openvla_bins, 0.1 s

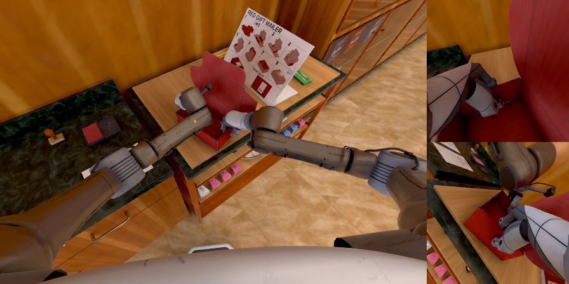R 68 -42 812, -3 35 94, -83 -53 16, 3, tips 17 42 134, 26 61 136, 5 60 134, -12 60 131. L -99 -164 915, 24 27 93, 78 53 -35, 3, tips 17 -37 132, 25 -56 136, 6 -58 132, -11 -65 129. Base. Head -6 56. Camera 713, 0 -56 -83

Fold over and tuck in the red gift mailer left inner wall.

128 128 128 128 128 128 0 128 128 128 128 128 128 128 128 128 128 128 128 127 127 128 128 128 128 0 128 128 128 128 128 128 128 128 128 128 128 128 128 128 128 128 128
